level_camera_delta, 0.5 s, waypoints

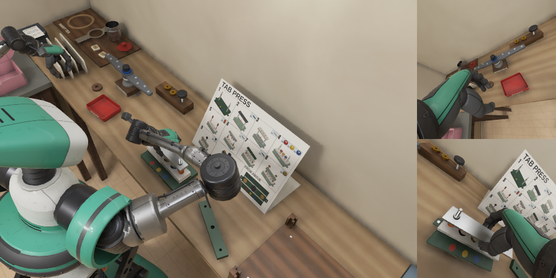R -148 959 753, -1 100 1, 76 0 65, 33, tips 15 23 124, 23 71 125, 6 71 125, -10 43 56, -22 42 51. L -557 807 1016, 0 100 0, -53 0 -85, 35, tips 15 -22 124, 23 -72 126, 7 -72 125, -10 -40 66, -21 -39 59. Base. Camera 1064, 0 77 64, 100 0 0

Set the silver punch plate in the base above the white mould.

R500499500500500500518t500489500i500510500m500509500r500500503l501497503 L500500500500500500499t500500500i500500500m500500500r500500500l499500500 B500500500
